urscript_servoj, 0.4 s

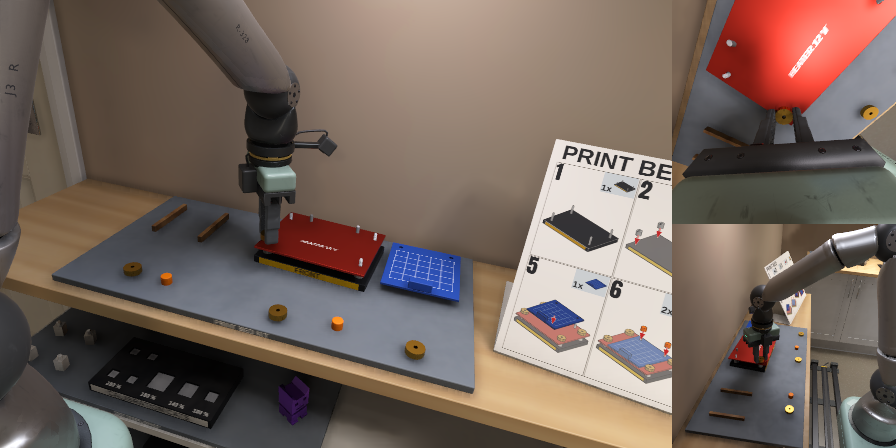R joints 36 12 21 118 -5 50 40, 435 -122 914, 0 0 -100, -79 -61 0, 24. Torso joints 424. Camera -142 -354 1261, 87 18 -46, 25 -96 9
servoj([0.6275, 0.2126, 0.3631, 2.0663, -0.0937, 0.8788, 0.6995])
rq_move(200)
set_torso([0.424])

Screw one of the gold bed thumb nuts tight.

servoj([0.4958, 0.2037, 0.2148, 2.0676, -0.0508, 0.8741, 1.5592])
rq_move(227)
